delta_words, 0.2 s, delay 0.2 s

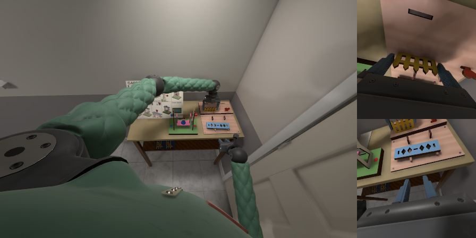R 310 755 393, -3 64 77, 100 1 3, 33. L 275 771 713, 0 97 -26, 100 0 3, 110. Base. Head 23 52. Camera 817, 0 79 61, 100 0 0

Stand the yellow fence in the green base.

R right 0 tipaway 0 L right 0 tipaway 0 close 40 B500500500 E499500
